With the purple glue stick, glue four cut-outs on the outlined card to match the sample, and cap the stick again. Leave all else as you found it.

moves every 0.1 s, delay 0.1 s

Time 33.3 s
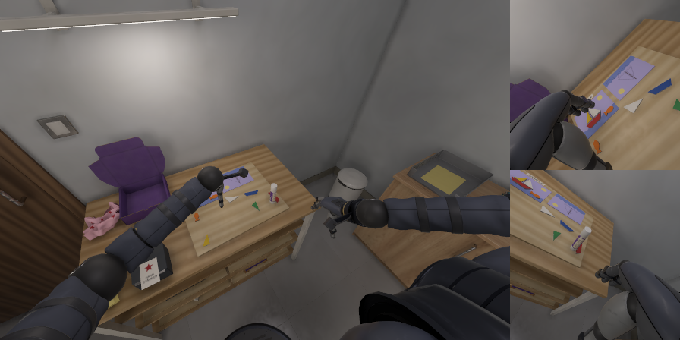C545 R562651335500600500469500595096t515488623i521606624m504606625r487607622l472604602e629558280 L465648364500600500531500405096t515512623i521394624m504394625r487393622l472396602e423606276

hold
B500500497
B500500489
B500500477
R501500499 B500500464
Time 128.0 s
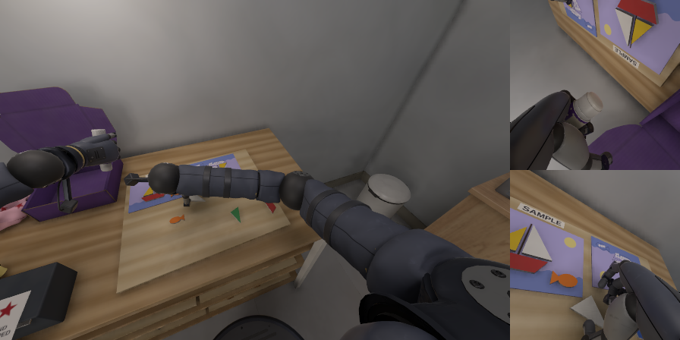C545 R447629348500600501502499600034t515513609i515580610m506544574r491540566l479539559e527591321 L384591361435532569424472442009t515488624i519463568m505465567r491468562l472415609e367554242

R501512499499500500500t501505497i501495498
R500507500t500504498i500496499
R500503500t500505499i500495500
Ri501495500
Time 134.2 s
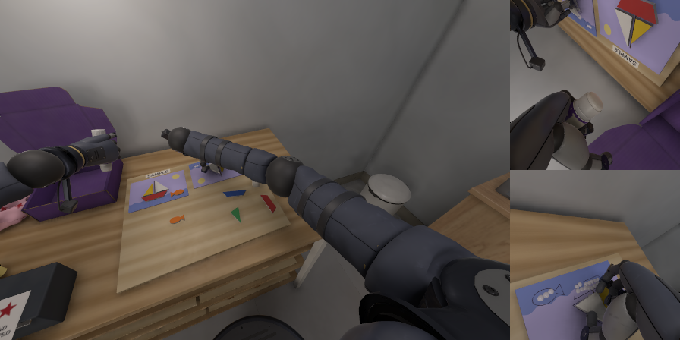C545 R460629381500600499554501584018t517524607i517569608m506544569r490541561l479540555e519580322 L385591361435532569424472442009t515488624i519463568m505465567r491468562l472415609e367554242

hold
hold
R500504498501503500500
R500508497501505500500
R500508498500504500500e495497499
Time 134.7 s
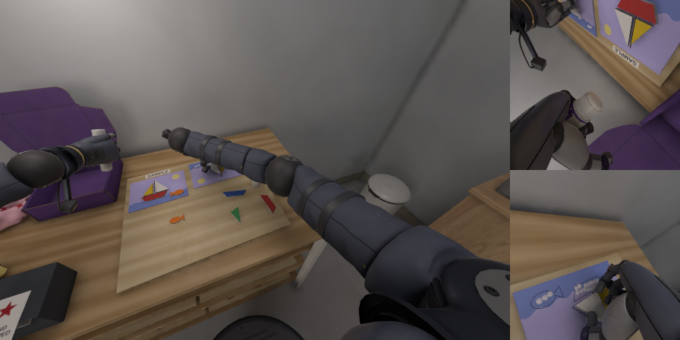C545 R460629381500600500556500583018t517524607i517569608m506544569r490541561l479540555e518580322 L384591361435532569424472442009t515488624i519463568m505465567r491468562l472415609e367554242

R500505500e498494501
R500503500e499496501
Re499498501
R501502500
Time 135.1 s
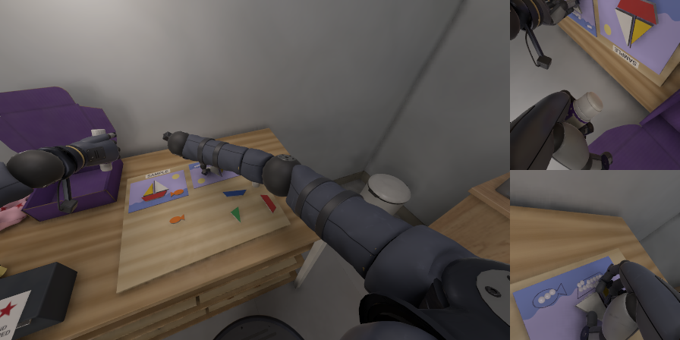C545 R460632381500600500559500581018t517524607i517569608m506544569r490541561l479540555e517578321 L385591361435532569424472442009t515488624i519463568m505465567r491468562l472415609e367554242

hold
hold
R501501500t500501500i500498499
R501500500t500499500i500499500e501496502
R501497500t500498500i500502500e501493503
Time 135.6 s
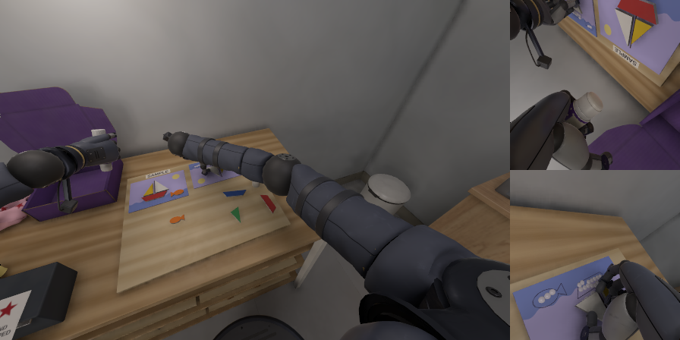C545 R460632381500600500558500581018t517524607i517569608m506544569r490541561l479540555e517578322 L384591361435532569424472442009t515488624i519463568m505465567r491468562l472415609e367554242

R501492500t500497500i500503500e502491504
R502486498i499505500m500500501r500500501l500500501e505489506
R505479496500501500500m500500503r500500502l500500502e510487508
R513468490500504500500m500500504e519484512
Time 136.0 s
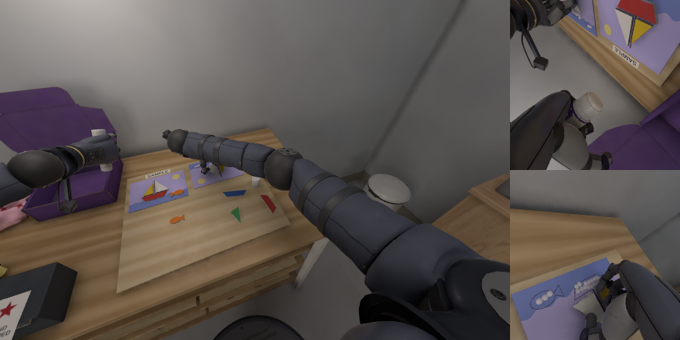C545 R461629381500600500559500581022t517521607i517572608m506544569r490541561l479540555e518574323 L384591361435532569424472442009t515488624i519463568m505465567r491468562l472415609e367554242

R522459484500506500500r500500502l500500502e527483515
R532460476500508500500t499500500m500500502r500500502e537481516
R540467470500510500500r500500502e542472516
R546477466499511500500m500500501l500499501e546469513
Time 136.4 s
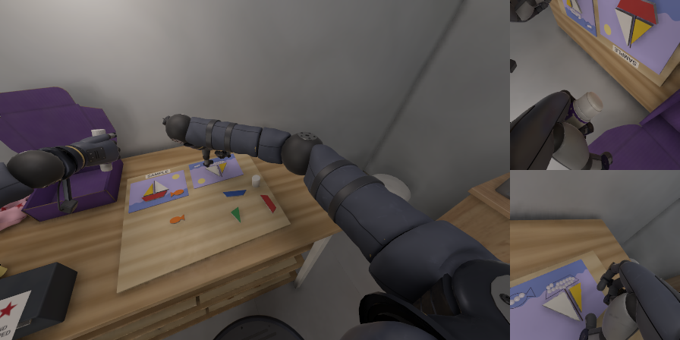C545 R469614374500600501565499576023t517520607i517574608m506544573r490541564l478540558e530567329 L384591361435532569424472442009t515488624i519463568m505465567r491468562l472415609e367554242

R549487463499512500500r500499501
R550497462499513499500r500499501
R550506463499513499500l501500501e538458501 Le499500500
R548514464499512500500e533453498
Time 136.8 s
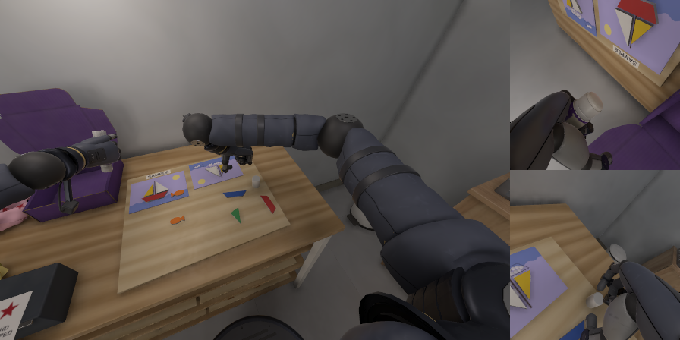C545 R489609359499600502577499564023t516520607i516574608m506544574r490540566l478539559e549558333 L384592361435532569424472442009t515488624i519463568m505465567r491468562l472415609e367554242

R546523466498512500500e527468496
R538533471498510499500e518489498
R530540478499508499500e513508500
R518536486499505500500e507515501
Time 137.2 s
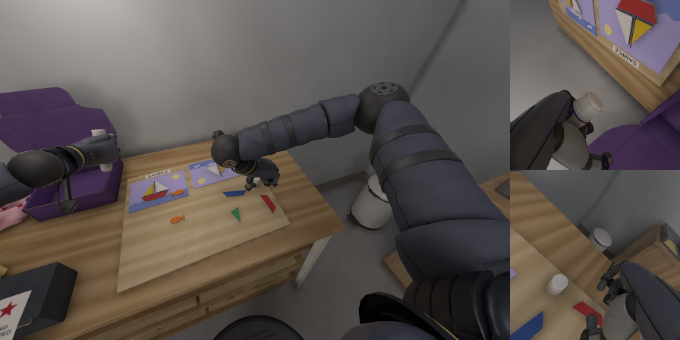C545 R508618345500600501586500551023t516520607i516574608m506544574r490540566l479539560e561545332 L384591361435532569424472442009t515488624i519463568m505465567r491468562l472415609e367553242

R509526493e501513500 Le499505500
R503513498
hold
R500498500500501500500
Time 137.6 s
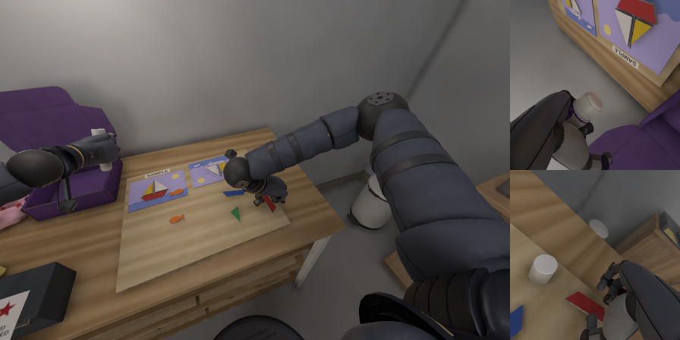C545 R513628341500600501588500547023t516520607i516574608m506544574r490540566l479539560e562549332 L384591361435532569424472442009t515488624i519463568m505465567r491468562l472415609e367554242

hold
R500500500
R499501500t501505500i501495500
R499506499
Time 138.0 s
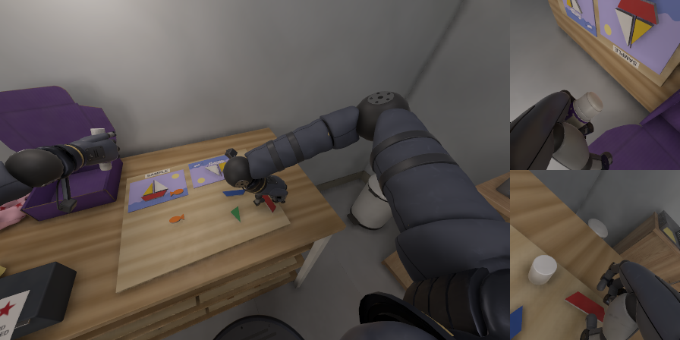C545 R513628341500600500589500546023t516520607i516574608m506544574r490540566l479539560e562548332 L384590361435532569424472442009t515488624i519463568m505465567r491468562l472415609e367553242

R500510499i501495500
R500510499499500500500t500502500i500495500
R500507499i500495500
Rt500502500i500495500
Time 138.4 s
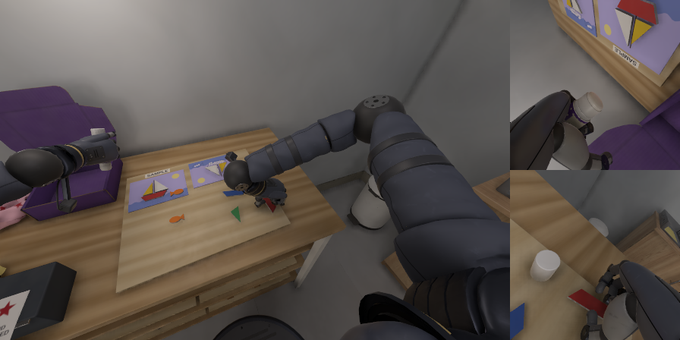C545 R513631341500600500589500546015t517525607i518568608m506544574r490540566l479539560e562550333 L384590361435532569424472442009t515488624i519463568m505465567r491468562l472415609e367553242

R500501500t501503500i501495500
Rt501504500i501495500
Rt501504500i501494500
Rt500501499i500499499
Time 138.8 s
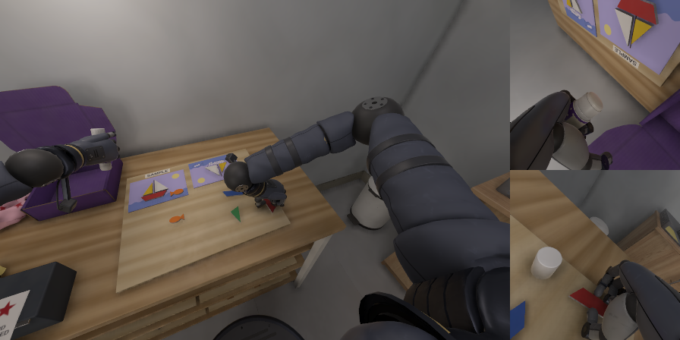C545 R513632340500600500589500546009t518528607i518561608m506544574r490540566l479539560e562551333 L384590361435532569424472442009t515488624i519463568m505465567r491468562l472415609e367553242

Ri500497498m500500499r500500499l500500499
Rm500500497r500500497l500500497
R500499500t500503499i501496499
R500497500m500500497r500500497l500500497
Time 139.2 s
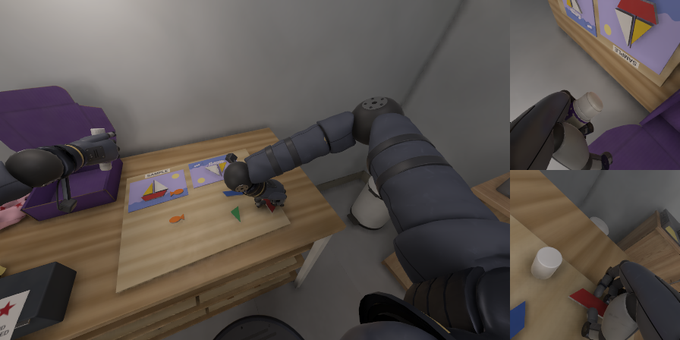C545 R513632340500600500589500546009t518528607i518561608m506544573r490540565l479539559e562551333 L384590361435532569424472442009t515488624i519463568m505465567r491468562l472415609e367553242

R500494500
R500487500
R499479500500499500500m500500498r499501499l500501499
R496468504500496499500
